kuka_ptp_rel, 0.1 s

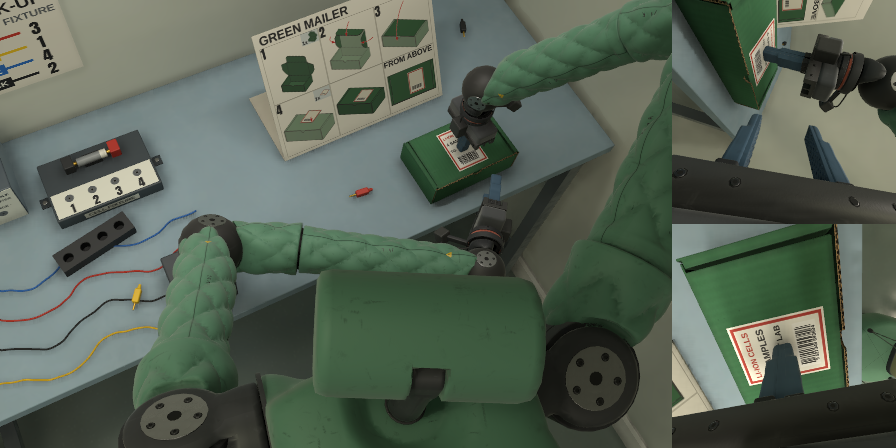R joints -65 139 19 106 -81 35 124, 693 -407 936, 0 -1 -100, -97 -25 0, 0. L joints 52 -3 -102 102 -27 -83 -2, 537 -403 1008, 87 -45 -21, 19 -10 98, 51. Torso joints 863. Base. Camera -82 147 2319, 42 -15 -90, -23 -97 6

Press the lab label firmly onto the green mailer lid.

R: PTP_REL {A1 0.12, A2 -0.11, A3 -0.04, A4 0.05, A5 0.06, A6 0.06, A7 -0.14}
L: PTP_REL {A1 0.00, A2 -0.04, A3 0.01, A4 -0.06, A5 0.03, A6 0.02, A7 -0.01}
